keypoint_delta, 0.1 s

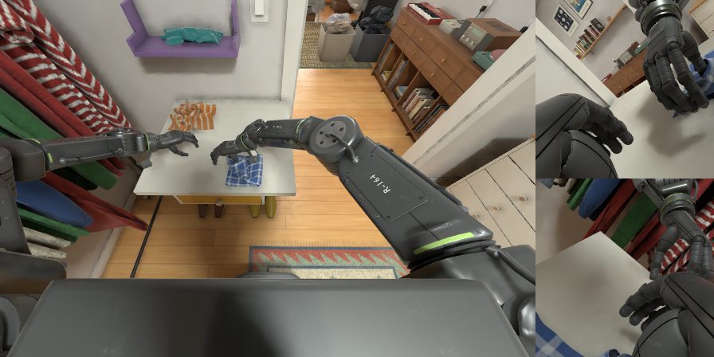R -165 551 418, -29 96 -5, -96 -28 4, 57, tips 13 5 104, 17 74 105, 4 74 105, -10 74 102, -23 74 91. L -292 513 457, 35 91 24, -75 42 -51, 40, tips 12 -13 105, 18 -65 105, 3 -66 105, -11 -66 102, -23 -68 92. Base. Head 0 57. Camera 1399, 0 84 54, 100 0 0

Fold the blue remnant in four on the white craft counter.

R496499499488499504498496503t500499500i500500500m500500500r500500500l500500501 L500500500504498503497502498t500500500r500500500l500500500 B500500500
